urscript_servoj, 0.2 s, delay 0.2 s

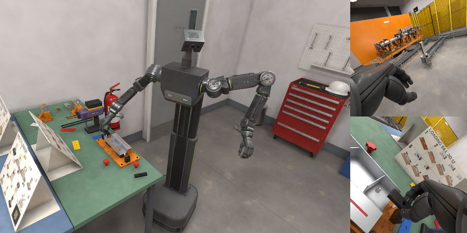R joints -44 41 20 114 20 -44 30, 305 -462 101, -1 -10 -100, 95 -30 2, 17, tips 13 23 104, 20 54 105, 5 53 105, -9 36 47, -18 35 43. L joints 51 126 -125 129 108 35 1, 188 481 223, 37 -16 -91, -76 -61 -20, 18, tips 12 -24 105, 17 -55 105, 3 -54 105, -10 -55 102, -23 -56 92. Torso joints 934. Base. Camera 1304 507 1009, -80 -35 -49, -44 89 10
servoj([-0.7740, 0.7183, 0.3425, 1.9951, 0.3565, -0.7652, 0.5291]) # right
rq_move(200) # right
set_thumb([0.013, 0.023, 0.104]) # right
set_index([0.020, 0.054, 0.105]) # right
set_middle([0.005, 0.053, 0.105]) # right
set_ring([-0.009, 0.036, 0.047]) # right
set_little([-0.018, 0.035, 0.043]) # right
servoj([0.8820, 2.1977, -2.1901, 2.2512, 1.8880, 0.6112, 0.0090]) # left
rq_move(198) # left
set_thumb([0.012, -0.024, 0.105]) # left
set_index([0.017, -0.055, 0.105]) # left
set_middle([0.003, -0.054, 0.105]) # left
set_ring([-0.010, -0.055, 0.102]) # left
set_little([-0.023, -0.056, 0.092]) # left
set_torso([0.934])
set_base([0.000, 0.000, 0.0000])

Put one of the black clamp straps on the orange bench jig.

servoj([-0.7258, 0.6789, 0.3115, 1.9725, 0.2878, -0.7997, 0.5492]) # right
rq_move(247) # right
set_thumb([0.014, 0.036, 0.101]) # right
set_index([0.019, 0.046, 0.103]) # right
set_middle([0.005, 0.047, 0.103]) # right
servoj([0.8825, 2.1978, -2.1909, 2.2506, 1.8861, 0.6112, 0.0108]) # left
rq_move(197) # left
set_index([0.017, -0.055, 0.106]) # left
set_base([0.000, 0.000, 0.0001])
